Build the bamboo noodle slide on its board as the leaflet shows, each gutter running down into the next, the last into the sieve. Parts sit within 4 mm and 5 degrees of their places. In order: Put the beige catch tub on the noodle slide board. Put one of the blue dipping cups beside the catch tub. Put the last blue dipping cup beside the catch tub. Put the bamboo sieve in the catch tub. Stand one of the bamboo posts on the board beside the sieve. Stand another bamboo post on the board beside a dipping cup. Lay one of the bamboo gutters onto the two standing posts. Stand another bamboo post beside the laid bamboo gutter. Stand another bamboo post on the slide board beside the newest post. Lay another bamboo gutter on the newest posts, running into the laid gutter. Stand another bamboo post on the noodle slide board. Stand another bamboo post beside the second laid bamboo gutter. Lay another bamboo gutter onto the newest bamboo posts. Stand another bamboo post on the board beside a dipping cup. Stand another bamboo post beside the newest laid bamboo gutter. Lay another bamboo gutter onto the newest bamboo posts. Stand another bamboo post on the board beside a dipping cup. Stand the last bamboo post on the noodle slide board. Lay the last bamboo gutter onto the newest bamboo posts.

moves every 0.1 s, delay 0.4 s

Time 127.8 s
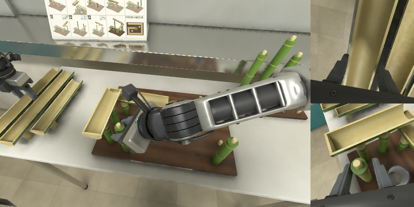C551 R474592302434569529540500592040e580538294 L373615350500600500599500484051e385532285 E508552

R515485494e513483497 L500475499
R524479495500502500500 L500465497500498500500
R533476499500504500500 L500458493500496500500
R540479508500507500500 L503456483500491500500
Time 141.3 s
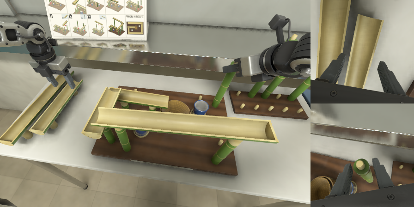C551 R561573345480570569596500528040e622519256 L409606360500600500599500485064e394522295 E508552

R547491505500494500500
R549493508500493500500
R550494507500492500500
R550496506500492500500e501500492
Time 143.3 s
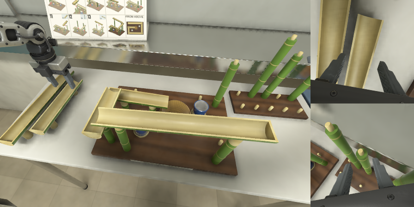C551 R622567351461569560584500555040e625523249 L409606360500600500599500485064e394522295 E508552

R493512510
R496507506
hold
hold
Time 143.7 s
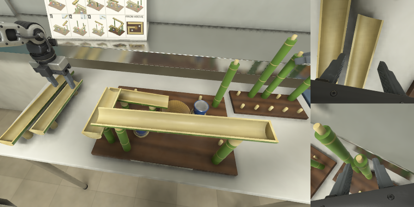C551 R618574357460569560583500555040e623525255 L409606360500600500599500485064e394522295 E508552

hold
hold
R500500500500500500460
hold
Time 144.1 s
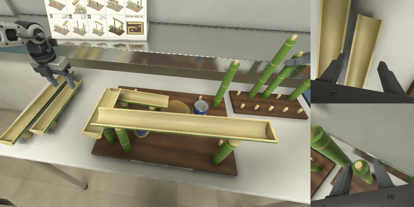C551 R617576359461569560584500555040e622526257 L409606360500600500599500485064e394522295 E508552

hold
hold
R500499500
R500496500
R500492500
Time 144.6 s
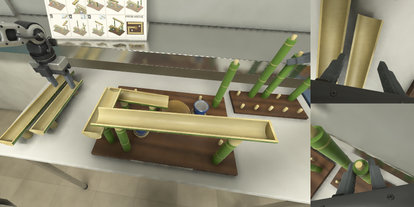C551 R617576359461569560584500555024e622526257 L409606360500600500599500485064e394522295 E508552

R500486500
R500480498500499500500
R498478487500494500500e504490492
R494481475500489500500e507492484
R486489469500486500500e508497480
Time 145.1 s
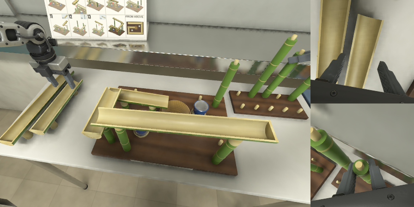C551 R616573359461569560584500555024e622525257 L409606360500600500599500485064e394522295 E508552

R478496468500483500500e507500483
R472498470500482500500e505500486
R468499472499481500500e503501489
R465498473499481501500e502501492
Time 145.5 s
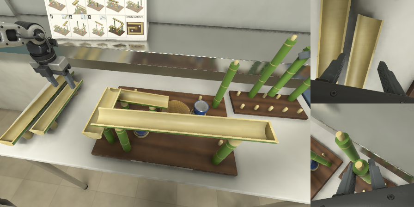C551 R613565350453570554575499566024e625522250 L409606360500600500599500485064e394522295 E508552

R464498474500482501500e502500493
R464498474500482500500e501499495
R465498474500482500500
R465499475500482500500
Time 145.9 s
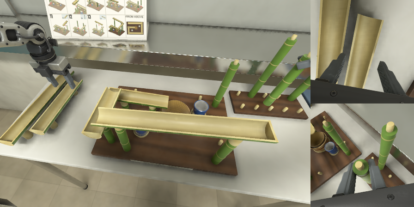C551 R600564338440570539554500584024e627522245 L409607360500600500599500485064e394522295 E508552

R465499474499481500500
R465500474499481500500
R465500474500482501500
R466500474500482501500
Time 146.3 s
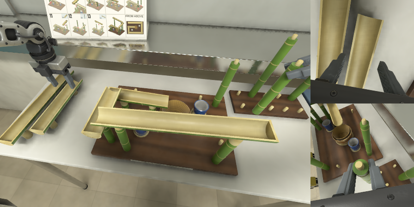C551 R582563325431570519526499597024e627522243 L409606360500600500599500485064e394522295 E508552

R466500474500482500500
R466501474500482500500
R468502475500483500500e496497512
R474509480499486500500e496498512
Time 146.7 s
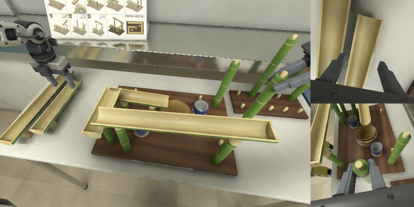C551 R569563315428570501501500600024e627522245 L409606360500600500599500485064e394522295 E508552

R481515486499490500500e497502510
R490512492500495501500e498502505
Re500499500 L500500500
R501500500500500500500
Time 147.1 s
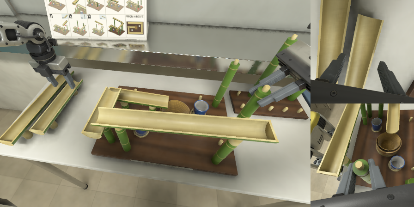C551 R555566304431570483476500597024e625521249 L409606360500600500599500485064e394522295 E508551

hold
R500500500500500500508 L500502500500500500492
R500501500 L500511500500501501500
R501502501 L500520501
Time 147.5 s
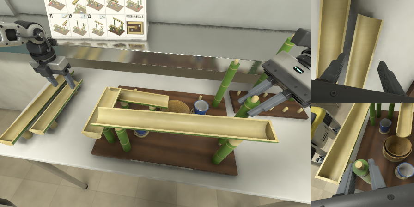C551 R552568302431569480472500596025e625522251 L409606360500600500599500485064e394522295 E508552

R501504501 L500524501
R500507500 L500521500
R500510500 L500512499
R500512500 L500503500
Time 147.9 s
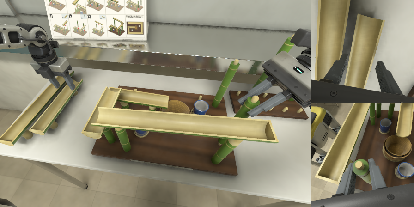C551 R552569303431569480472500596025e625522251 L409611360499600500599501484056e395525297 E508552

R500511500
R500509500
R500505500
hold
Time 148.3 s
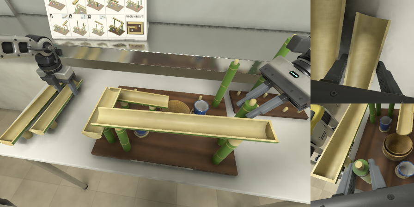C551 R552573303431569480472500596025e624523251 L408617360499600500599501484056e396528298 E508552

hold
R500502500500500499510 L500500500500500500460
R500502500500500499509 L500500500500500500460
R500500500500500500500 L500500500500500500460
L500500500500500500490
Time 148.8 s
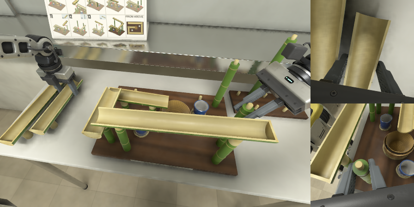C551 R552575303431569480472500596025e624524252 L409617360499600500599501484056e396528298 E508552

R502498501 L500498500500500500490
R504496501 L500495500500500500490
R507492502 L500487500
R512487504 L500479500
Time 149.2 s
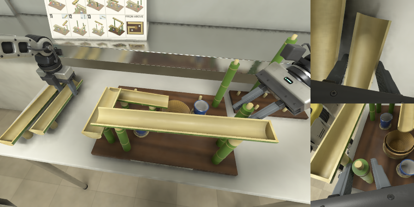C551 R552576303431570480472500596034e624524252 L408617360499600500599501484050e396527298 E508552

R520482508500502500500 L500470500499501500500
R528476513500505500500 L500462500499504500500
R531475518500509500500 L501456500500510500500
R530481522500514500500 L501453499500518500500
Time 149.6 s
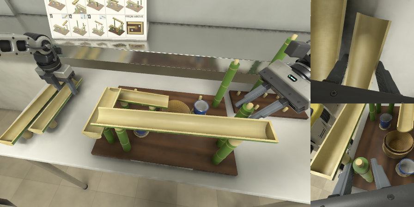C551 R555573303431570480472500596034e625523250 L409613360499600500599501484050e395525296 E508552

R528486525500518500500 L507456497499523500500
R528487526500519500500 L517463494499525500500e499483496
R528487526500519500500 L528472491499526500500
R528487526500519500500 L537480488499526500500
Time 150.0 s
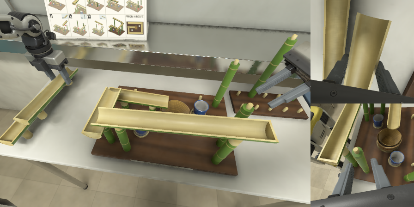C551 R567563310429570487482500598034e626521247 L409595360499600501596501473050e391518293 E508552

R529489526500518500500 L542486487500526500500
R530490526500518500500 L546489485500526499500
R529490526500519499500e499493502 L548489484499525499500
R529491526501519499500 L548490484499525500500
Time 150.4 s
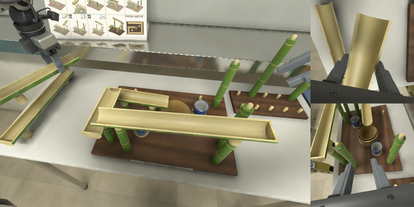C551 R579557321428569508511500599034e626520245 L418580357499600500579501438050e391512291 E508552

R530492526501519500500 L548490484500526500500e515489511
R532493526500519500500 L548490484500526500500e518490513
R532493526500518500500 L548490484500526499500e519492513
R530495527500518500500 L548491484499525499500e523491514
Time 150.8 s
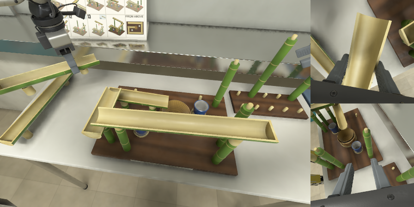C551 R593552332434570527538500592034e626518246 L438575350500600500549500413050e395509294 E508552

R521501526500516500500 L547490484499525500500
R506511525501510499500 L548490484500526500500
R497514518500505499500 L548491484500526500500
R497508508500502500500 L548491484500526500500
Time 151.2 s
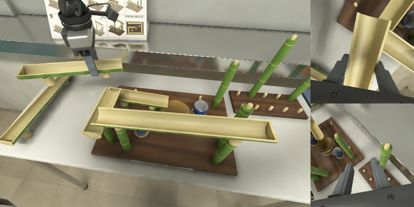C551 R608549345445569547565501576034e625517249 L462571342500600500506500400050e404505300 E508552

L547490484500525500500
R500499499 L548490484500525499500e536493510
R499499500 L548490484500526499500e538493508
L548490484500526500500e540495507
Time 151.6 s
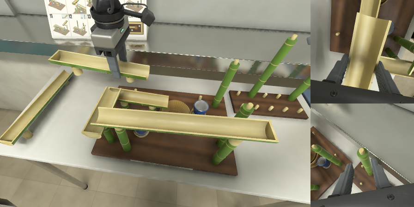C551 R609553353450570552572500569034e623517254 L480567335499600500471500404050e417502306 E508552

L548490484500526500500
L548490484500525500500
L547490484500525500500
L547490484500526500500
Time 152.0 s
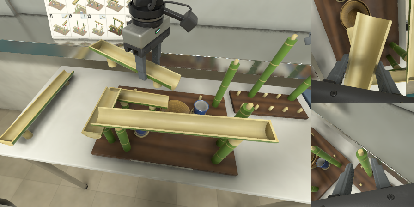C551 R609553353450569552573500569034e623517253 L501562328500600500436500423050e434499310 E508552

L548490485500526499500
L548490485500525499500
L548490484500525500500
L547491484501526500500
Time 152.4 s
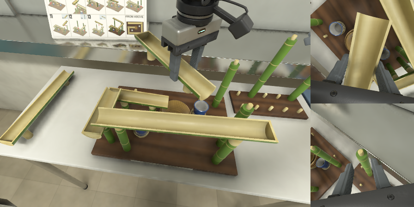C551 R609553353450570552573500569034e623518253 L522558321499600500411499454050e454500311 E508552

L542496486501523499500
L533506489500518499500
L520510493500511499500
L508506498
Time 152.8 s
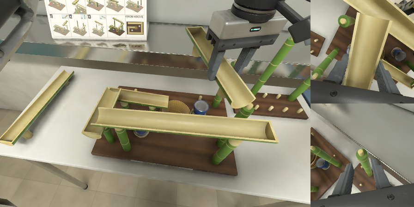C551 R609553353450570552573500569034e623518253 L544554314499600499400499491050e475501305 E508552

L501501500501501500500
hold
hold
R496507505500500500506 L500500502501500498500
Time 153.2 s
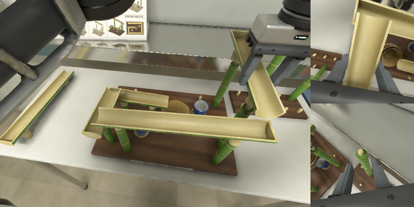C551 R609553353450569552573500569034e623518253 L556556309500600499401500515050e484505301 E508552

R492513510 L500500502502500497500
R489516513 L500501502502500498500
R489516512 L500503501
R490515511 L501506500
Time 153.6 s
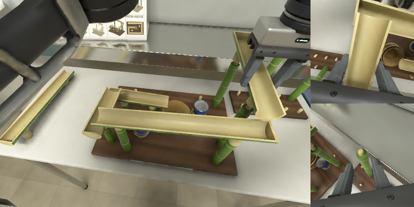C551 R609554354450569552572500569037e623518254 L556556310501600501401501515050e484504301 E508552

R491512509 L500507500
R495507505 L500508500
L500508500
L500506499
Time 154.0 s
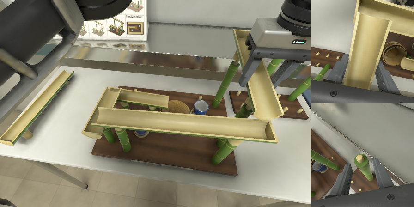C551 R604560359450569552572500569040e621520259 L556557310503600502401502515050e483505302 E508552

L500504500
hold
hold
R500500501500500500460 L500502500500500500513
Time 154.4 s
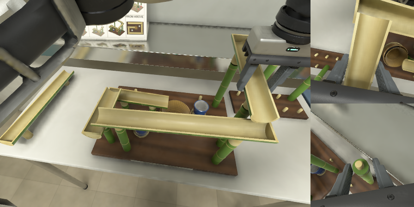C551 R603563360450569552572500569040e620521260 L556561310503600502401502515050e483506302 E508552

hold
hold
hold
hold
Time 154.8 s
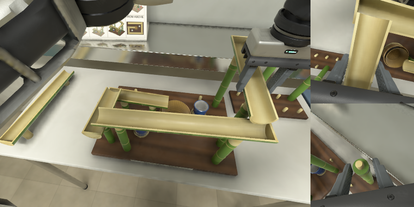C551 R603563360450569552573500569040e620521261 L556561310503600502401503515050e483506303 E508552

R500497500 L500496500
R500492500 L500492500
R500484499 L499485500
R500478500500501500500 L496480500500499501500e498486496
R499470503500503500500 L484481502500492501500
